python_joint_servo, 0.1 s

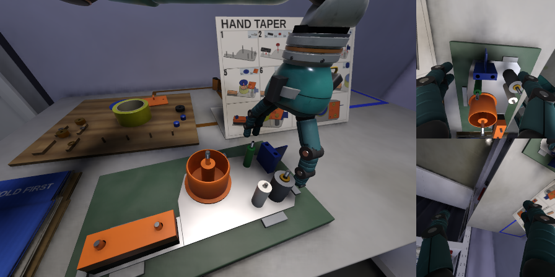R joints 96 86 -66 141 93 -91 8, 344 -250 275, 32 -12 -94, 35 94 0, 126, tips 0 -75 146, 12 74 147, -12 74 147. L joints 78 32 -71 96 -101 89 -55, 406 22 69, -5 0 -100, -69 -72 3, 118, tips 0 69 146, 12 -66 147, -12 -66 147. Torso joints 487. Base. Head 28 40. Camera 183 40 254, 68 36 -64, 47 -88 0
right.servo_j([1.675, 1.497, -1.158, 2.461, 1.617, -1.585, 0.136])
right.gripper.move(0.126)
right.move_thumb(0.000, -0.075, 0.146)
right.move_index(0.012, 0.074, 0.147)
right.move_middle(-0.012, 0.074, 0.147)
left.servo_j([1.358, 0.558, -1.246, 1.678, -1.761, 1.545, -0.963])
left.gripper.move(0.118)
left.move_thumb(0.000, 0.069, 0.146)
left.move_index(0.012, -0.066, 0.147)
left.move_middle(-0.012, -0.066, 0.147)
torso.move(0.487)
base.move(0.000, 0.000, 0.000)
head.move(0.487, 0.697)

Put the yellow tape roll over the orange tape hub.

left.servo_j([1.377, 0.572, -1.233, 1.706, -1.753, 1.560, -0.944])
left.move_thumb(0.000, 0.068, 0.145)
left.move_middle(-0.012, -0.067, 0.147)
head.move(0.487, 0.696)
